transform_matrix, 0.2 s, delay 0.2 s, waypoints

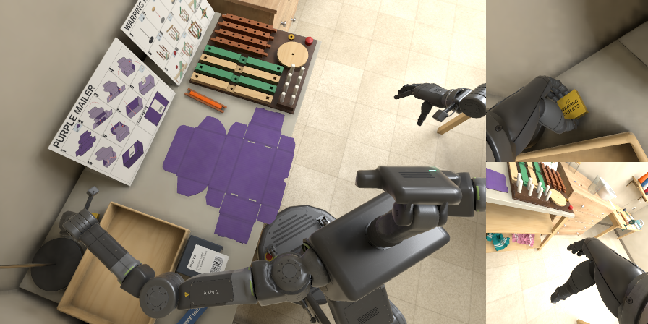R 306 -420 165, 0 0 -100, 100 0 0, 96, tips 15 -12 123, 21 106 124, 4 106 125, -13 107 122, -28 104 102. L 514 738 16, -1 -1 -100, -62 -78 1, 53, tips 16 -12 124, 21 -80 125, 4 -80 125, -13 -80 121, -28 -76 109. Base. Camera 162 301 999, 28 -15 -95, -47 -88 0
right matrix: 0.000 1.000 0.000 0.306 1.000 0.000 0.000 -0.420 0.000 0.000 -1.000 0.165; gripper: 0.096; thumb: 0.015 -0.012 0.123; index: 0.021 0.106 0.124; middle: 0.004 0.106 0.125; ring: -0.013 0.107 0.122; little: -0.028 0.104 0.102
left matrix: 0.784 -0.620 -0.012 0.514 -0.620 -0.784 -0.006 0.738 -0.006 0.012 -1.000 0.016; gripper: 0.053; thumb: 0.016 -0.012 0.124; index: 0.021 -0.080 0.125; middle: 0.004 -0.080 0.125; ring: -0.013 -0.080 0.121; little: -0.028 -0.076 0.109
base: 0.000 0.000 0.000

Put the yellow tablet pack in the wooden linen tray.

right matrix: 0.000 1.000 -0.001 0.306 1.000 0.000 0.001 -0.421 0.001 -0.001 -1.000 0.165
left matrix: 0.789 -0.615 -0.002 0.514 -0.615 -0.789 -0.011 0.737 0.005 0.010 -1.000 0.052; gripper: 0.037; thumb: 0.017 -0.051 0.114; index: 0.020 -0.058 0.121; middle: 0.004 -0.068 0.123; ring: -0.012 -0.075 0.121
base: 0.001 0.000 0.000
